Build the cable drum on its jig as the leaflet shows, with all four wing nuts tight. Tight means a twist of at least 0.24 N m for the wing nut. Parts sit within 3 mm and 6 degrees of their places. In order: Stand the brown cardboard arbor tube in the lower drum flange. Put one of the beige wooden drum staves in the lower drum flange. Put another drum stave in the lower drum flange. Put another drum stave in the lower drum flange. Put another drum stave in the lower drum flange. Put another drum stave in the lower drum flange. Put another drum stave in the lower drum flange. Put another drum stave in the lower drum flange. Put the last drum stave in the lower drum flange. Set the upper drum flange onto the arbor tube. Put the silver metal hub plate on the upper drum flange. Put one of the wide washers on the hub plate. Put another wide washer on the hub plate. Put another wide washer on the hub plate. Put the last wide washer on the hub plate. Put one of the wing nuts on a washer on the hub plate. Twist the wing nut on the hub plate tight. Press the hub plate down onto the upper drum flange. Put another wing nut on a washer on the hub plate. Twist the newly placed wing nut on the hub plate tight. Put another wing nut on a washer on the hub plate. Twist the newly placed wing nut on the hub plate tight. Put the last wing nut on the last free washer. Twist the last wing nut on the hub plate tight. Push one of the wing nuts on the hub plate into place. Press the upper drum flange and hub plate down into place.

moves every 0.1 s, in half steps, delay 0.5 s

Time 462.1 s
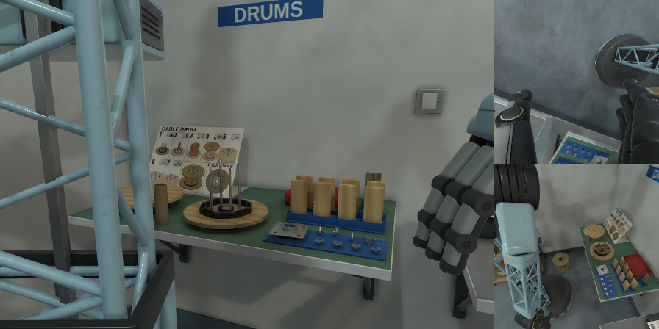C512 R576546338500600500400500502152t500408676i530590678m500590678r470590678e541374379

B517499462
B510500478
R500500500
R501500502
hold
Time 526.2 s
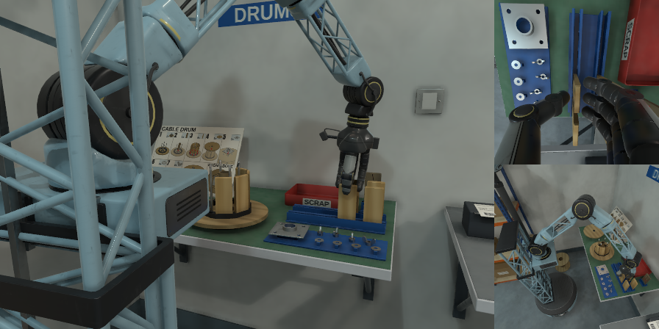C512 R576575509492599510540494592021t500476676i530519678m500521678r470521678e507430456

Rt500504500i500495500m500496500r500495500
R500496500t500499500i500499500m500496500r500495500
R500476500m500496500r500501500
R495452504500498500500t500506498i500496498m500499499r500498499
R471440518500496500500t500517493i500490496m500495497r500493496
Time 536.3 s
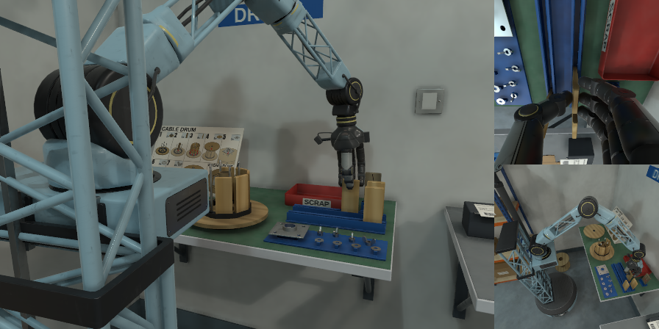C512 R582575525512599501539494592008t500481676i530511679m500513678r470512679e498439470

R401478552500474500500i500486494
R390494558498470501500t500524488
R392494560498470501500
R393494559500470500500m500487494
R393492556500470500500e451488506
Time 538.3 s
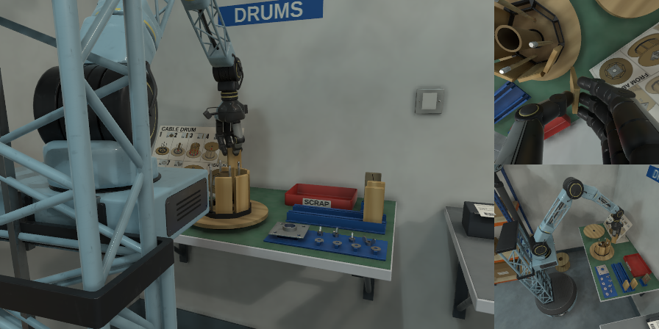C512 R485556569505599513449491586004t500484675i530509678m500511678r470510677e458422469

R520512455498496501500
R521508478
hold
hold
hold
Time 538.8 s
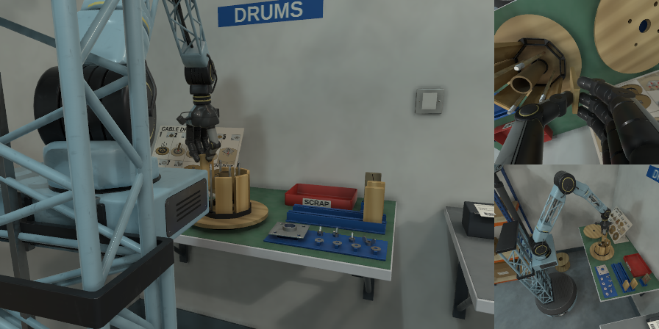C512 R464559552501599515430491571004t500484675i530509678m500511678r470510677e451413458

R507514496501498502500
R509528492504498505500
R509536492
R503532497
R500530500
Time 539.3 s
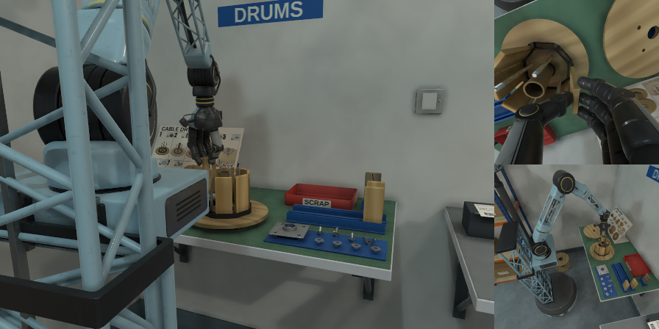C512 R467560548501599514429491570004t500484675i530509678m500511678r470510677e453411456

R500526500t500523489i500485493r500486494
R502516499
hold
hold
R500502500
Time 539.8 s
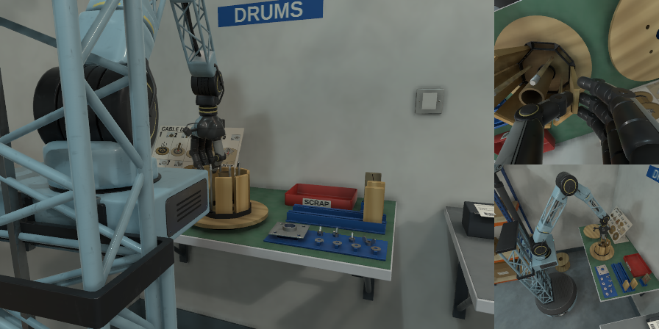C512 R469567547499599515429488569004t500484675i530509678m500511678r470510677e457414459

Rt500517493i500489496m500490496r500489496
Rt500506498i500496499m500497499r500496499
Rt500499500i500501500m500501500r500501500
hold
Rm500501500r500501500
Rt500500499i500501500
Rt500498500i500503500m500503500r500503500
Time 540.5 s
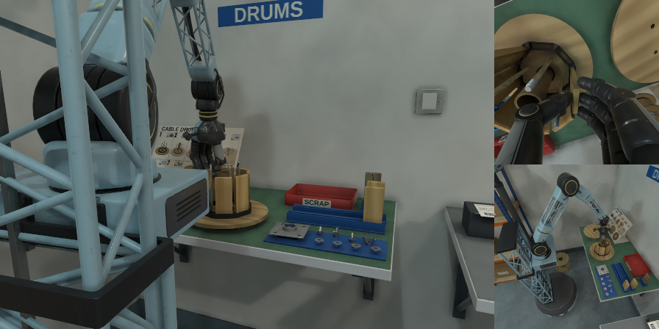C512 R469570547499599516429488569004t500483675i530509678m500511678r470510678e457415461

Rt500493500i500510500m500508500r500510500
Rt500488500i500515500m500511500r500514500
Rt500488500i500513500m500512500r500513500
Rt500493500r500507500
Rt500498500r500503500
R500496500
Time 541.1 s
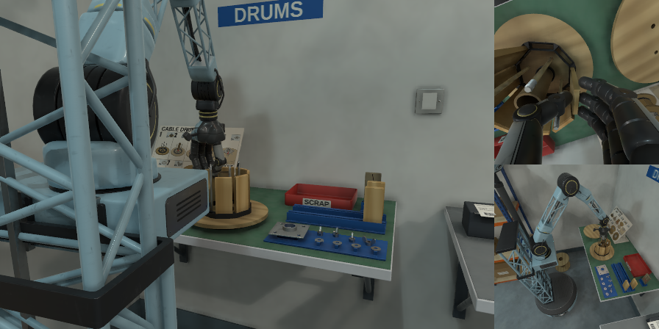C512 R469570547499599515429488569009t500481675i530512678m500514678r470513678e457415461

R499476496
R501450489
R509424482500502500500
R526412479498508501500
R566436470497518503500
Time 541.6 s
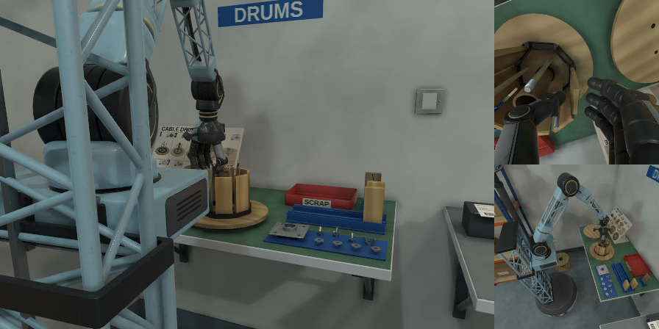C512 R469570547499599515429488569034t500469675i530527678m500527678r470527678e457415461

R605470464495528504500e525486477
R623494461494534505500
R625502460495534504500
R622504457495534504500
R624506459495534504500
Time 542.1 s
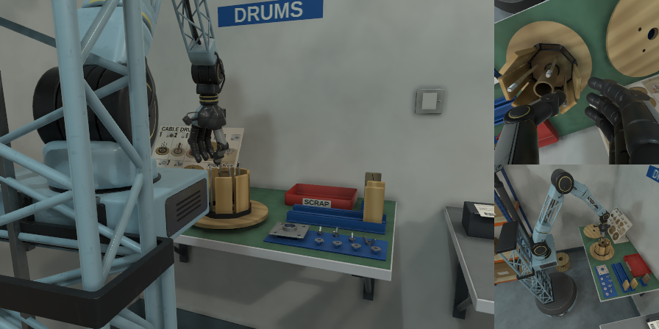C512 R470558544499599516430488570035t500469675i530527678m500528678r470527678e457408450

R624510459495534504500
R621512458495532504500
R624512459495532504500
R624514459497534505500e550524514
R622516460498534504500
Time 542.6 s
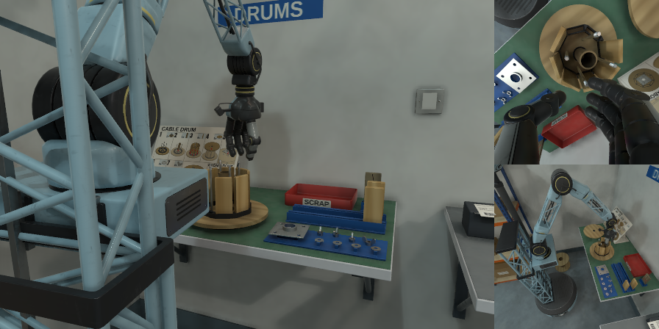C512 R502552532499599512455489589035t500469675i530527678m500528678r470527678e467406446

R621514458498534504500
R622514457498534504500
R624516459499532506500
R622516457499532506500
R621514458499534506500
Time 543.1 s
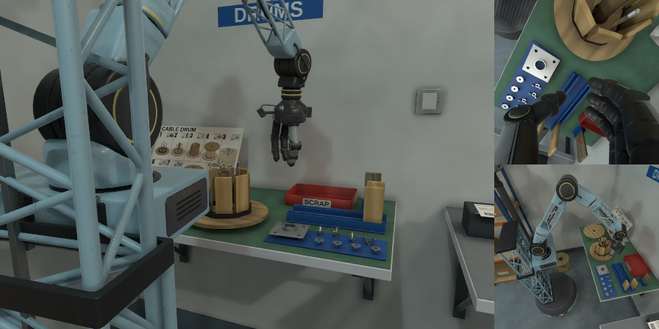C512 R536555521497600509486491599035t500469675i530527678m500528678r470527678e481411449

R615514461501532504500e562542506
R605516464500528503500
R574522473501520502500
R543524483501512502500
R518516493
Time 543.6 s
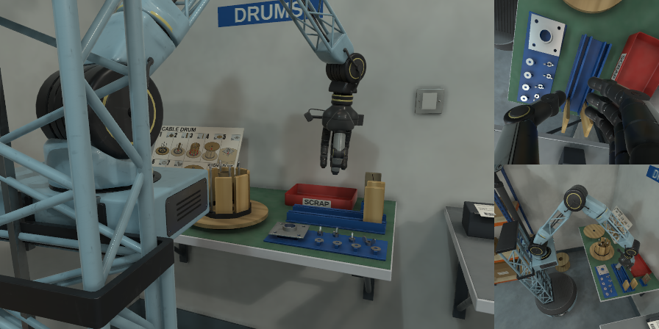C512 R569559510494600508517493598035t500469675i530527678m500528678r470527678e499420451

hold
R498500501500500497500
hold
R500498500
hold
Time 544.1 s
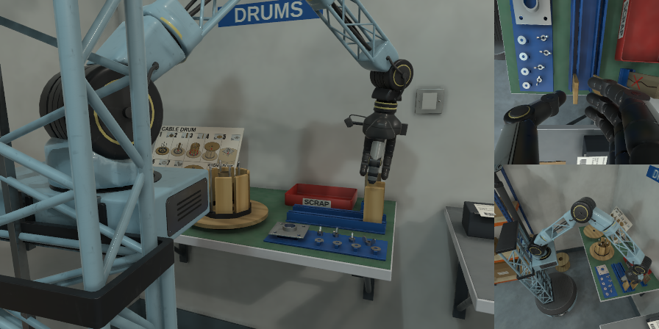C512 R593564501492599510539494592035t500469675i530527678m500528678r470527678e513431452

hold
hold
hold
R497498500
hold
hold
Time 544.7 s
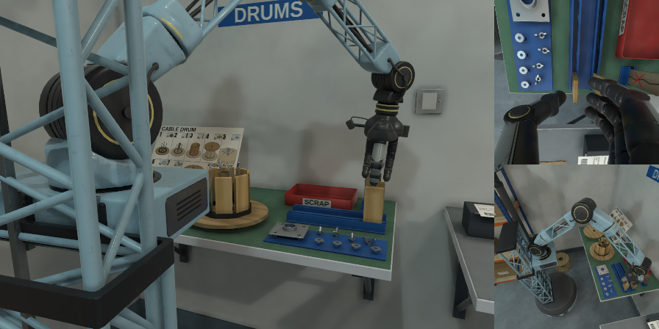C512 R593565501493599510540494592035t500469675i530527678m500528678r470527678e513431452

hold
R503516500t500503500i500497500m500497500r500497500
R503532500t500504500i500495500m500495500r500495500
R503538500500500503500
R500534500t500504500i500495500m500495500r500495500
R500528500t500504500i500495500m500495500r500495500
R500520500t500504500i500495500m500495500r500495500
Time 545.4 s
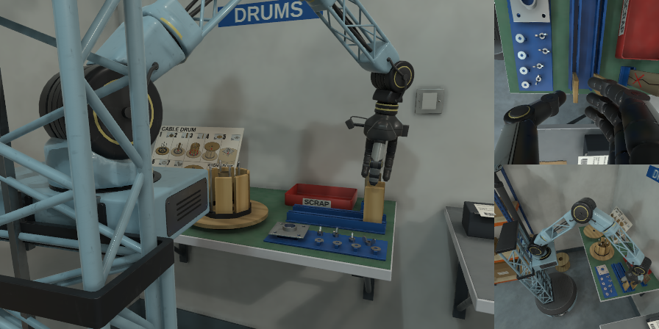C512 R593565501493599510540494592035t500469675i530527678m500528678r470527678e513431452

R499512498t500504500i500495500m500495500r500495500
R499508498t500504500i500495500m500495500r500495500
Rt500504500i500495500m500495500r500495500
Rt500504500i500495500m500495500r500495500
Rt500504501i500495500m500495500r500495500
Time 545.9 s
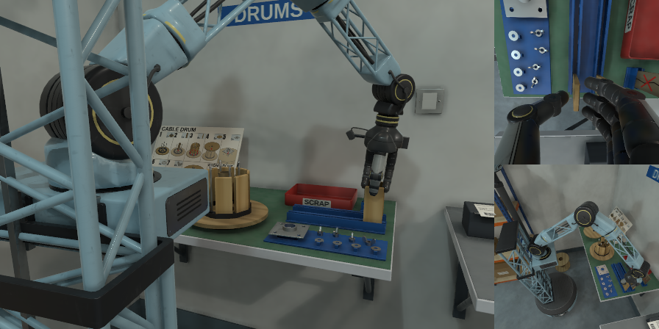C512 R594574502492599510540494592023t500475675i530521678m500521678r470521678e517436454

Rt500504501i500495500m500495500r500495500
Rt500499500i500495500m500499500r500495500
Rt500505498i500498499m500497499r500498499
Rt500515493i500494496m500492496r500493496
R500496500t500525488i500490494m500488494r500489494
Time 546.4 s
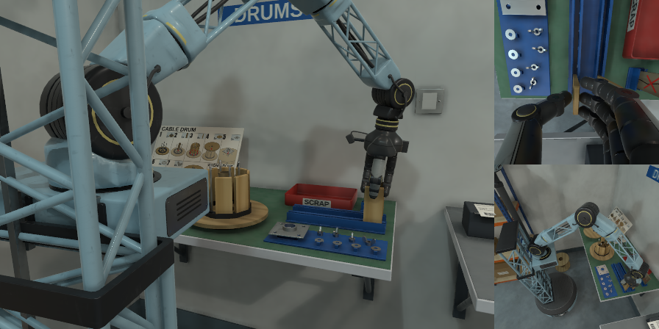C512 R594576501492599510540494592011t500480675i530514678m500514678r470514678e517436454

R500474500t500526487i500488494m500487494r500488494
R494450499500498500500
R472430497500490500500t500524488i500488495
R443426497502482499500
R411450495500472500500
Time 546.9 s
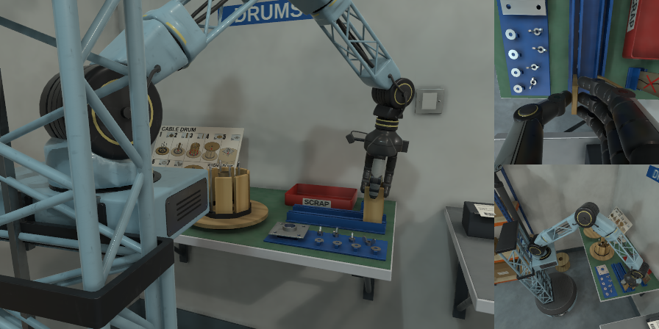C512 R594576501492599510540494592006t500482676i530510678m500511678r470510678e517436454

R388478496500462500500e440448480
R378494496500458500500e441452481
R376494493498460501500e444454479
R377494492498460501500e447458476
R377496495500460503500e449462475
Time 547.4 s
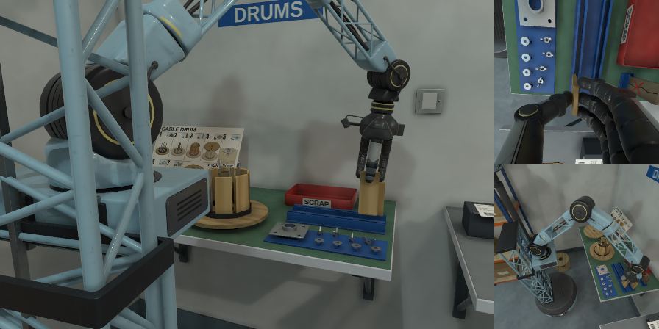C512 R588562501492599510533493594004t500483675i530510677m500510678r470509677e510427449

R377494495500460503500
R377492495500458503500
R378494493501460502500
R378494493501460502500
R377494495498460501500
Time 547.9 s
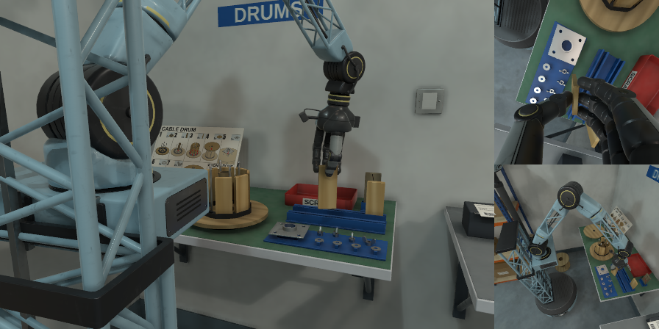C512 R559559499490599507500493600004t500483675i530510677m500510678r470509677e494413443

R377494495498460501500
R377494495500460503500
R378494493500460503500
R379494498500458503500
R377494505500458503500
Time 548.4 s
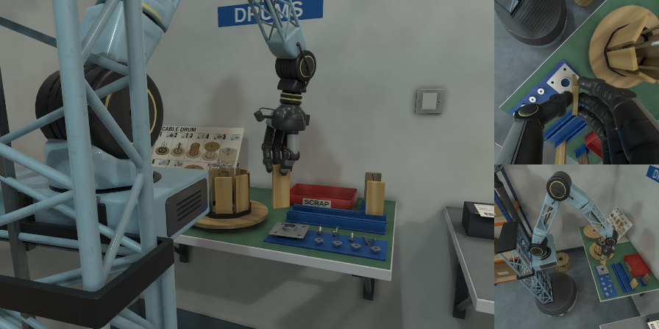C512 R522557498488599504459492591004t500483675i530510677m500510678r470509677e481404435

R381496519500456503500
R388498540500454503500e469506525
R403502568500452503500e477518547
R417504588500454503500e488528564
R437506603501456502500e495536573
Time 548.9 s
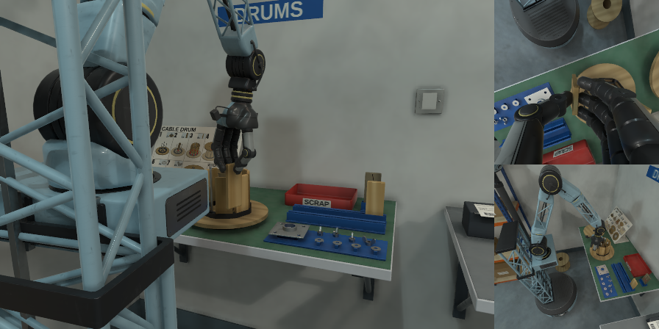C512 R491556496487599499431492572004t500483675i530510677m500510678r470509677e469399430

R455508609503460503500e499544578
R485514602503464503500
R517518587501470502500
R539514551501482502500
R544510516
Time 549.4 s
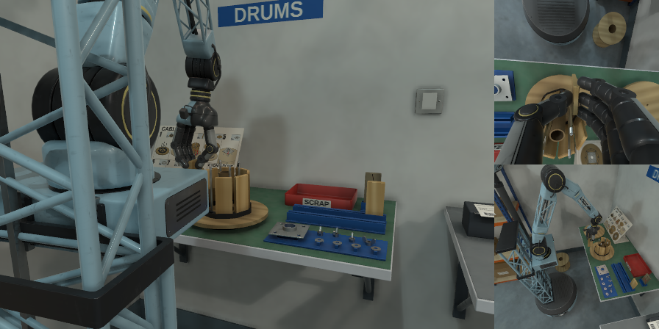C512 R460556510488599492406491532004t500483675i530510677m500510678r470509677e461401438

R528504500
R512500498
hold
hold
hold
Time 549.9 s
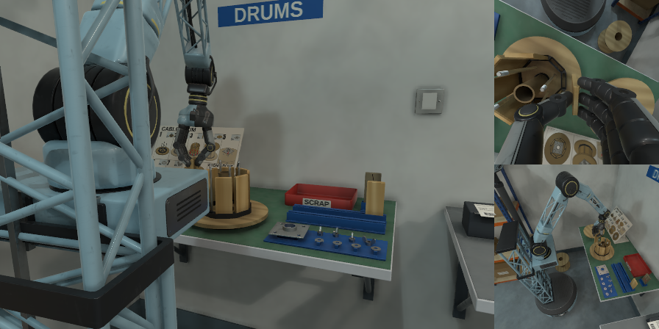C512 R458559534490599488401490502004t500483675i530510677m500511678r470509677e465413456

hold
R506516501499498496500
R510532500499498493500
R507538502501498494500
R504534499
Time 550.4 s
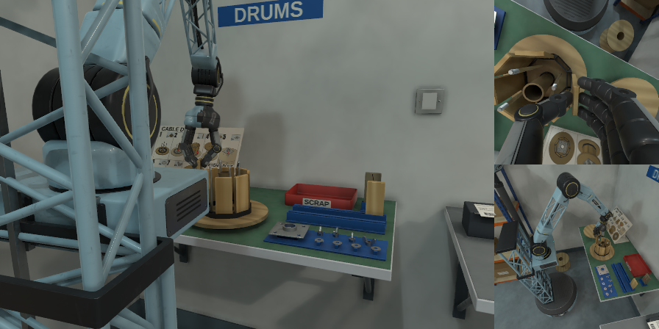C512 R462560534489599490401489502004t500483675i530510677m500511678r470509677e466413456

R502530499
R500528500
R500518500
hold
hold
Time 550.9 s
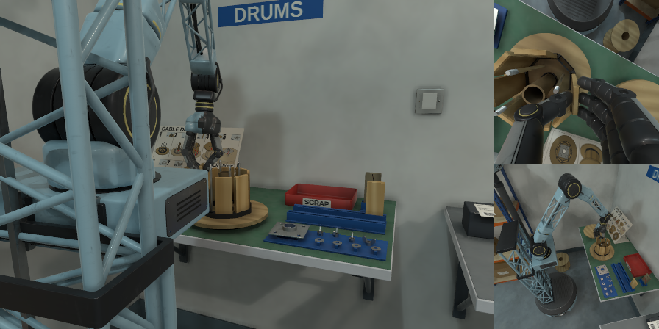C512 R463564534492599489400493501004t500483675i530510677m500511678r470509677e466416459

hold
Rt500512495i500494498m500493497r500493497
Rt500499500i500499500m500499500r500499500
Ri500501500m500501500r500501500
hold
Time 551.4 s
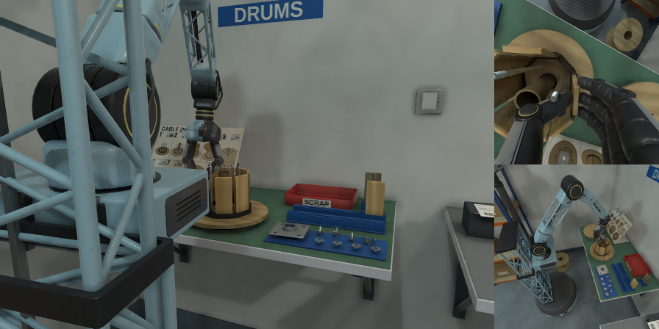C512 R463571534493599489400493500004t500484675i530510677m500511678r470510677e466418462

Rt500500499i500501500m500501500r500501500
Rt500499500i500501500m500501500r500501500
Rt500495500i500505500m500505500r500505500
Rt500490501i500513500m500511500r500514500
Rt500487501i500515500m500514500r500515500
Rt500491500
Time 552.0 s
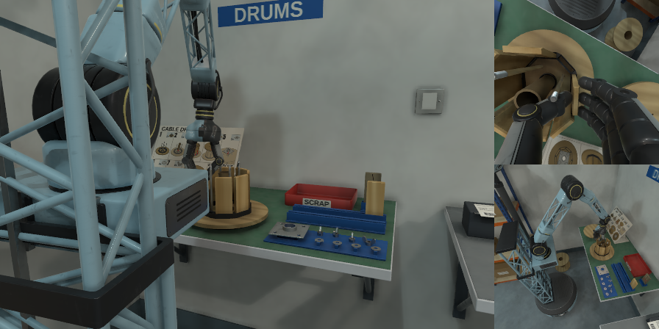C512 R463571534493599489400493500008t500481675i530511678m500512678r470511678e466418462

Rt500496500
Rt500501500
R501488502t500501500
R502466506
R508438509500502500500
R515414509500504500500
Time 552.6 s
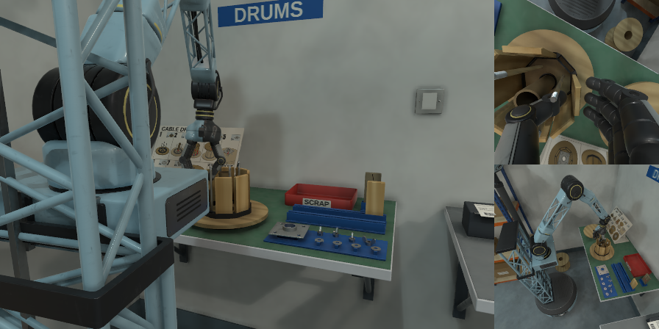C512 R463571534493599489400493500032t500470676i530526678m500526678r470526678e466418462

R544420503502516499500
R585454493503536500500
R614484485503548500500
R627496482504550499500e530494480
R624498481506552498500e527496486
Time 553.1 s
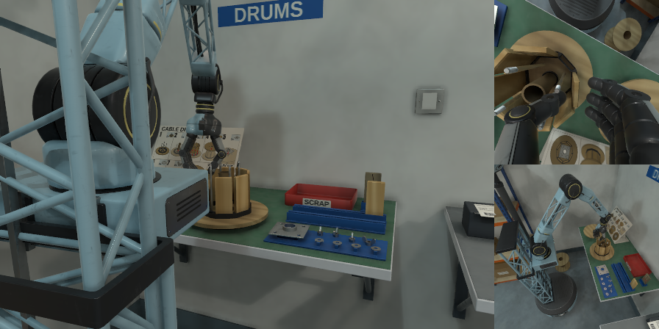C512 R464564535493599490400493501034t500470676i530528678m500528678r470528678e466415459

R621500481505552496500
R624502481505550496500
R624502481505550496500
R623500483503550495500
R621502484503552495500
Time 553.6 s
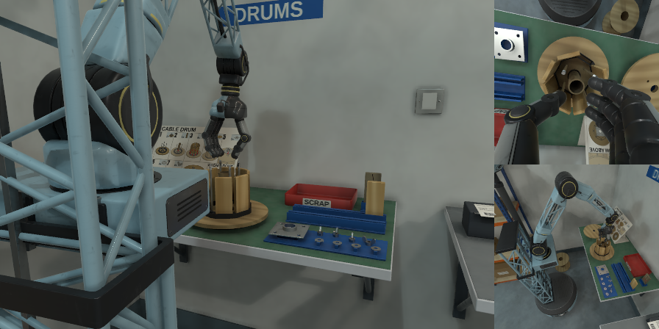C512 R487552533491600495406493532035t500470676i530528678m500528678r470528678e472410450

R621504484503552495500
R621508481502550493500
R621512484502550493500
R619514485502550493500e526528525
R620518482501550492500
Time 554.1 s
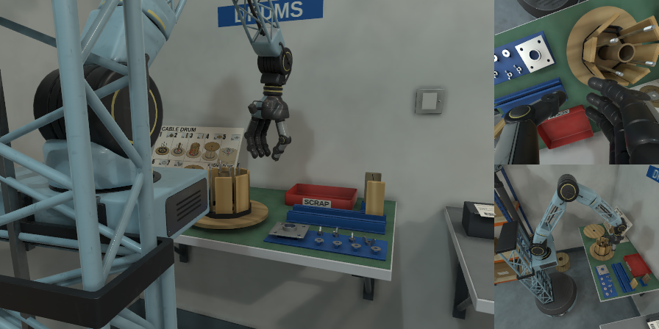C512 R521552528494600503432493573035t500470676i530528678m500528678r470528678e481411448

R618520484501550492500
R621520484501552492500
R621518484499552493500
R612520486499548493500
R605520486499544493500
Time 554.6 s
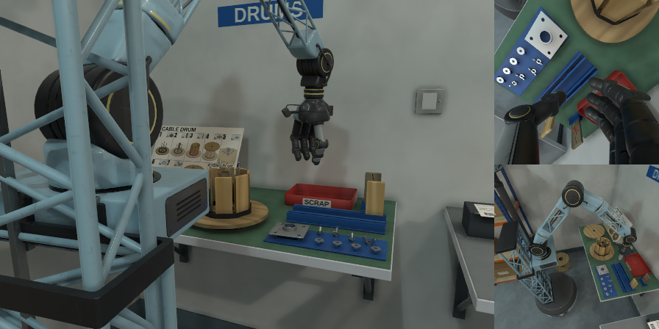C512 R554555524501600507474494596035t500470676i530528678m500528678r470528678e490417452

R582522490499534493500
R550524495499520496500
R524520498500510497500
hold
hold
